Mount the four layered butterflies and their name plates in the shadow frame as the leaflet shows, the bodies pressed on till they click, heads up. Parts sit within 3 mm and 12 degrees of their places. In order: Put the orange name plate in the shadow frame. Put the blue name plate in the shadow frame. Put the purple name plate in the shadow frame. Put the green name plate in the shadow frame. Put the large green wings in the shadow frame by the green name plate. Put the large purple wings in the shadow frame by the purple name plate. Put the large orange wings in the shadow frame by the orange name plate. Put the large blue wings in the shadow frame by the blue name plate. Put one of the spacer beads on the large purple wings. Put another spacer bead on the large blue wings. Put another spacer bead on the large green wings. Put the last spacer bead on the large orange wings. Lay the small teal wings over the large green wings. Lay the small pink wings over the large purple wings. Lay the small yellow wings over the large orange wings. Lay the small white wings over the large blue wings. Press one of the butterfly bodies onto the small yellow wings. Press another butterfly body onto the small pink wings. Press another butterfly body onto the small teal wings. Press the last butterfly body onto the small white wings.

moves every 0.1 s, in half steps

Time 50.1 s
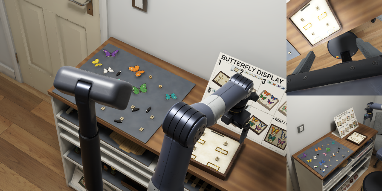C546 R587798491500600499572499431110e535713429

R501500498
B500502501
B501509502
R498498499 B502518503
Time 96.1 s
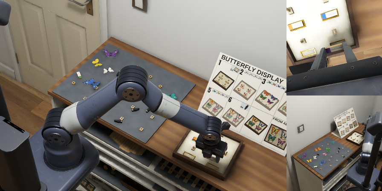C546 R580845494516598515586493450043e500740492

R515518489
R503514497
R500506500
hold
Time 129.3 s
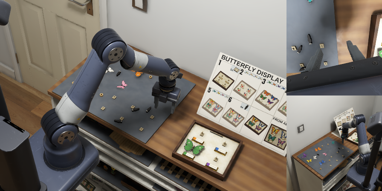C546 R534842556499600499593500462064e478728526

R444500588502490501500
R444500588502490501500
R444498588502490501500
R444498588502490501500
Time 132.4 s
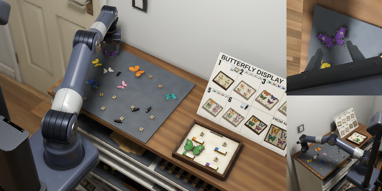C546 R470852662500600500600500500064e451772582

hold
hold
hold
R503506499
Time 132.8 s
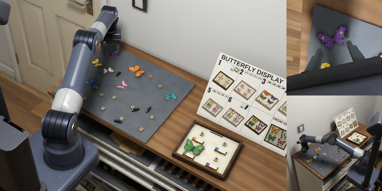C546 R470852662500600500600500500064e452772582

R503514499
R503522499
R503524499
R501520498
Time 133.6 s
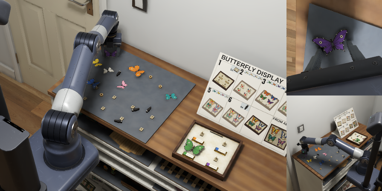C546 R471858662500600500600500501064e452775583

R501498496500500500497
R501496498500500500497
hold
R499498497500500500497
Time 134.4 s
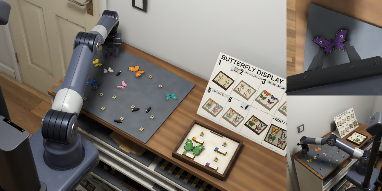C546 R471858662500600500600500501054e452775583

hold
R499498497502500501497
R500498496502500501497
R501498496500500500497
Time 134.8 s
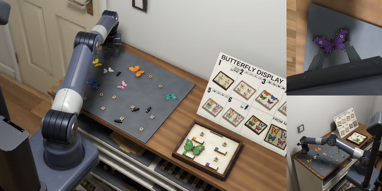C546 R471858662500600500600500501053e452775583

R503498499500500500497
R501498498500500500497
R501496498500500500497
R501488498500500500497
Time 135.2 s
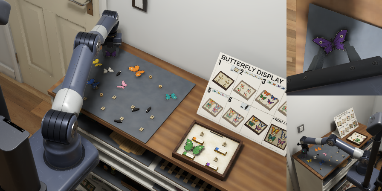C546 R471858662500600500600500501053e452775583

R501478496500500500497
R507458488500500500497
R514446475500500500497
R531444454500502500497
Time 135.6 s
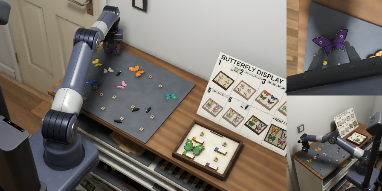C546 R473849659500600500600500500053e453769580

R548452433500504500497
R556464419500506500497
R560476414500508500497
R560488412500508500500
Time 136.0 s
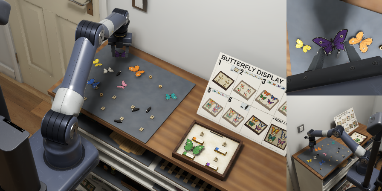C546 R485842641500600500600500495053e457751569

R562494413500510500500
R562496413500510500500
R560496412500508500500
R560498412498508499500
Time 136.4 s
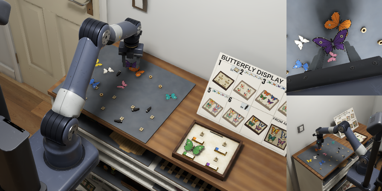C546 R498842622500600501599501489053e463741558

R560498412498510499497
R560498412500510500500
R560498414501508498500
R561498415499508497500
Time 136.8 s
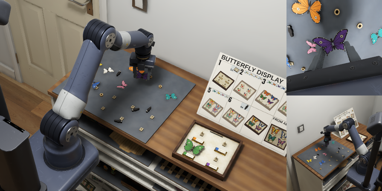C546 R512842603500600501598500482053e469735548

R562498413498508499497
R560498412500510500497
R560500414500510500497
R560500414500508500497
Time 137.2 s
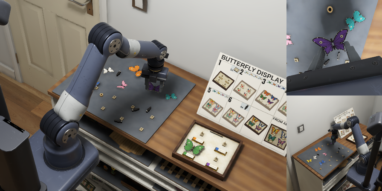C546 R524842586500600501597500476053e475732539

R560498414498508499497
R560498412498510499497
R560500414500510500497
R560500412500508500497
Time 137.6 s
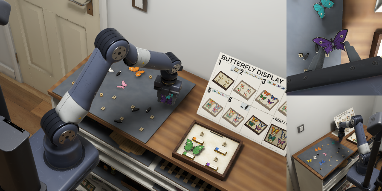C546 R538842565499600501595501468053e481731530

R560498414498508499497
R560498414499510497497
R560500414501510498497
R560500412500508500497
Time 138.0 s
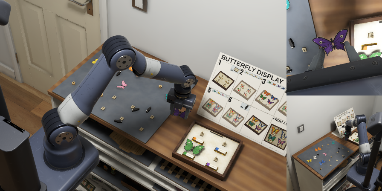C546 R552842546500600501592501462053e487732521

R561498415498508499500
R559498416498508499500
R560498412500510500500
R560498414500510500500
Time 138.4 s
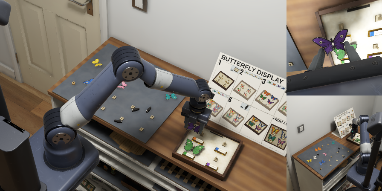C546 R565842527499600501590501456053e495736513

R559500416498508499500
R559502416498508499500
R559504416501508498497
R554508422
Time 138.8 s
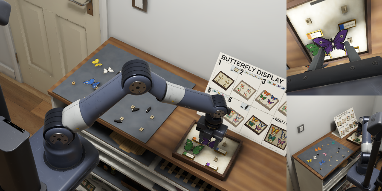C546 R578843508500600501587501451053e503743504

R545514434498502499500
R532520452498502499497
R520524471500502500497
R510520487501500498497
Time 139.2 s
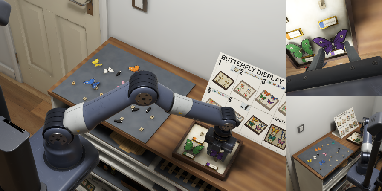C546 R584847499499600501586501450053e509751499

R501512496499500497497
R497504501498500499497
R497500501500500500497
R498498499500500500497
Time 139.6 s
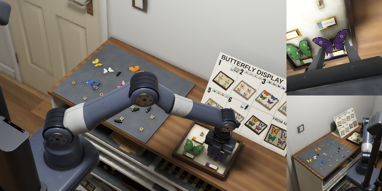C546 R585849498500600501586501450053e509752499

R498498499500500500497
R497498501500500500497
R497498501500500500497
R498498499500500500497
R498500499500500500497
R498500499500500500497
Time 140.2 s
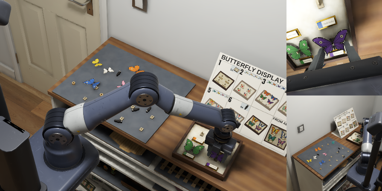C546 R585849498499600500586501450053e509752499

R497498501500500500497
R497498501501500498497
R498498499501500498497
R498498499500500500500
R500498500500500500497
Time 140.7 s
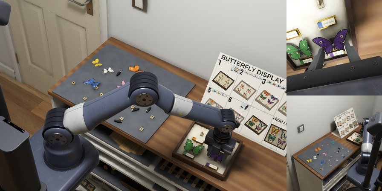C546 R585849498500600501586500450053e509751498

R499500502500500500497
R497500501500500500497
R496502500500500500497
R496502499500500500497
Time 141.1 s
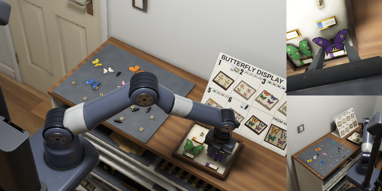C546 R585849499500600501586501450053e509751499

R498504499
hold
R499502502
R498502499
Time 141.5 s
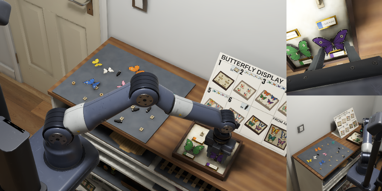C546 R585850499500600501586501450053e509752499

R498504499
R498506499
R500506500
R498506499
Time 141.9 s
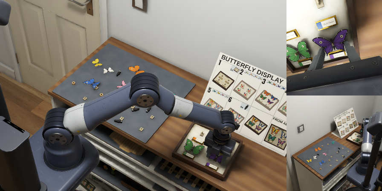C546 R584852499500600501586501450053e510753499

R498506499
R498508499
R500508500
R498506499
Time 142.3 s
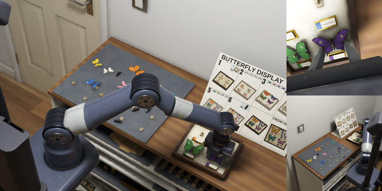C546 R584854499500600501586501450053e510753499

R498506499
hold
hold
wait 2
R499500502500500500510
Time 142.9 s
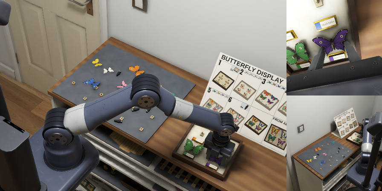C546 R584854498500600501586501450053e511754499

R499500502500500500508
hold
hold
R498492499
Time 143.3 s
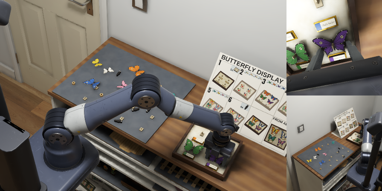C546 R585855499500600501586501450061e511754499

R498482499
R494468504500500500516
R487458516500498500500
R476456538500492500500
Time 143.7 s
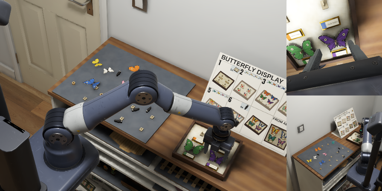C546 R583847501500600501587501451075e508750499

R462462565500482500500
R451474582500468500500
R445484592500454500500
R444490594500444500500
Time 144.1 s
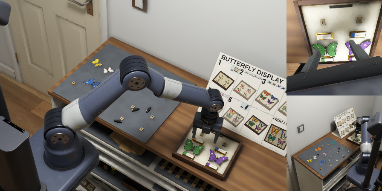C546 R573843520500600500597500477077e501742508

R446494593500440500500
R445496592500440500500
R444498594500440500500
R444498594500440500500
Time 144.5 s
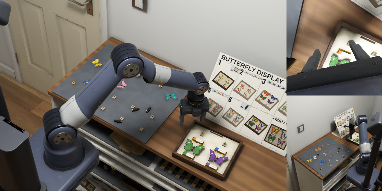C546 R561842541500600500597500524077e494737517

R445500592502440501500
R445500592502440501500
R445498592500442500500
R444498594500440500500
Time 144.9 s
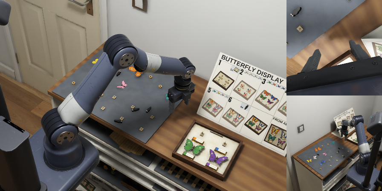C546 R549842562500600499576501565077e488735527

R446498593503440499500
R447500591502442501500
R445500592500440500500
R445500592500440500500
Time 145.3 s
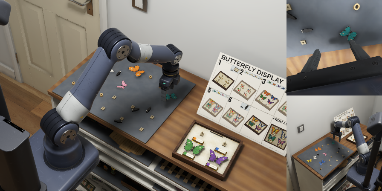C546 R539842580500600499545501589077e483736537

R444498594502440501500
R445498592502440501500
R445498592503440499500
R446498593503440499500
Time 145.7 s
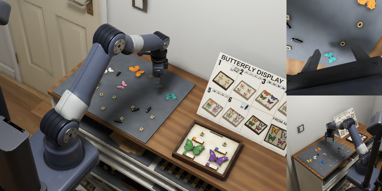C546 R527842601500600500500500600077e478740547

R445498592500440500500
R446500593500440500500
R447504591502442501500
R449512585502450501500
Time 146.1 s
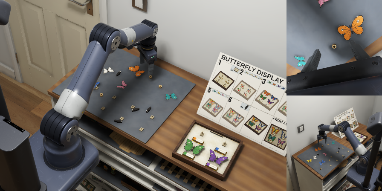C546 R514843625500600500451500587077e473747559

R452520578501464498500
R464528559501478498500
R477534536502488501500
R490530515
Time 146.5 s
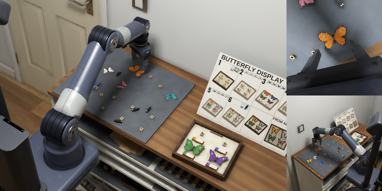C546 R507849636500600499438501579077e470756567

R496520505
R500508500
R501502498
hold
hold
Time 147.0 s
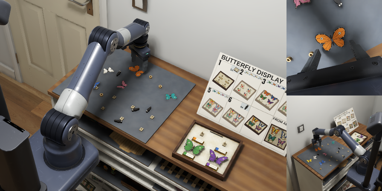C546 R507852637500600500438500579077e470758568

hold
R501508496
R502516494
R502522494
R499524497
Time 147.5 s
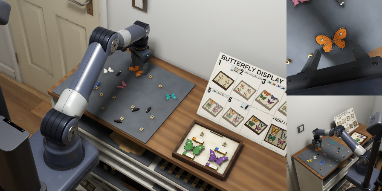C546 R507855636500600500438500579077e471759569

R499520497
R501512498
hold
hold
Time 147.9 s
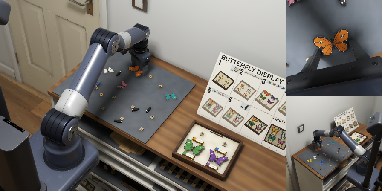C546 R507859636500600500438500579077e471761570

R499498497500500500497
R499498497500500500497
R501498498500500500497
R501498498500500500497
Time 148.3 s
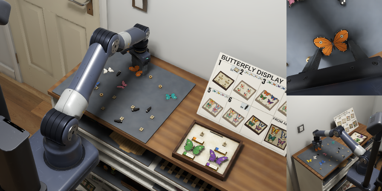C546 R507858636500600500438500579072e471761570

R499498497500500500497
R499498497500500500497
R500498500500500500497
R501498498500500500497
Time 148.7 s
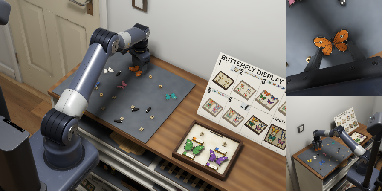C546 R507858636500600500438500579066e471761570

R499498497500500500497
R499498497500500500497
hold
R501500498500500500497
R501500498502500501497
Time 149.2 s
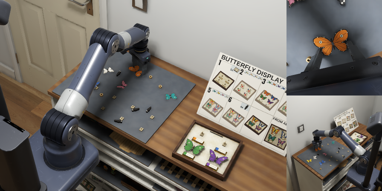C546 R507858636500600500438500579065e471761570

R501498498502500501497
R501498498500500500497
R501498498500500500497
R499498497500500500497
R499498497500500500497
R499498497500500500497
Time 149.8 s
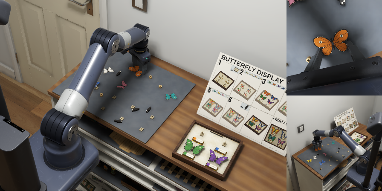C546 R507858636500600500438500579065e471761570

R499500497500500500497
R498500499501500498497
R498500499500500500497
hold
hold
